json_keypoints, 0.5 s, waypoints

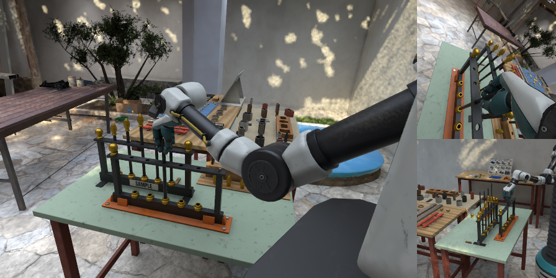R 660 -165 257, 5 -2 -100, 100 3 5, 4, tips 14 37 124, 21 57 126, 4 55 125, -12 49 122, -28 52 109. Base. Camera 58 233 585, 66 -66 -38, -70 -72 4
{"arm": {"points": [653.8, -161.8, 376.4, 647.8, -165.0, 255.9, 671.7, -164.4, 257.1], "thumb": [14.2, 36.9, 124.3], "index": [21.0, 57.1, 125.8], "middle": [3.9, 54.6, 125.0], "ring": [-12.1, 49.3, 121.9], "little": [-27.9, 51.5, 109.2]}, "base": [0.0, 0.0, 0.000]}

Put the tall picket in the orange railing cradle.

{"arm": {"points": [653.5, -162.7, 416.8, 632.6, -166.3, 295.7, 686.4, -164.9, 298.3], "thumb": [15.1, 22.8, 124.4], "index": [21.1, 70.6, 125.6], "middle": [3.9, 71.1, 125.1], "ring": [-12.1, 67.6, 121.8], "little": [-27.9, 68.9, 109.2]}, "base": [-0.1, -0.2, 0.000]}
